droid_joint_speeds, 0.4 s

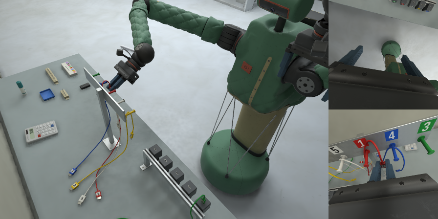R joints 112 56 -105 121 -136 64 -102, 829 -242 287, 87 2 -50, 2 -100 0, 14. L joints -2 135 31 110 141 -94 35, 541 345 550, 0 0 -100, 0 -100 0, 110. Torso joints 550. Base. Camera 1101 505 901, -43 -57 -70, -80 59 1

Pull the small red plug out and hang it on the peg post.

[-0.26, -0.03, -0.09, 0.00, -0.37, -0.06, 0.22, 0.93, 0.00, 0.00, 0.00, 0.00, 0.00, 0.00, 0.00, 0.00, -0.002, 0.000, 0.000, 0.000]
